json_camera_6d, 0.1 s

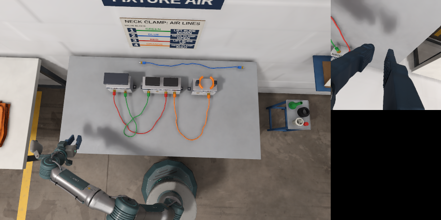R -507 156 1107, 0 -39 92, -100 0 0, 24. Base. Camera 1310, 0 -17 -99
{"arm": {"position": [-0.507, 0.156, 1.107], "rotation": [0.000, 0.921, 0.389, -1.000, 0.000, 0.000], "gripper": 0.024}, "base": [0.000, 0.000, 0.000]}

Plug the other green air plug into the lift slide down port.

{"arm": {"position": [-0.507, 0.156, 1.107], "rotation": [0.000, 0.922, 0.388, -1.000, 0.000, 0.000], "gripper": 0.024}, "base": [0.018, -0.042, -0.001]}
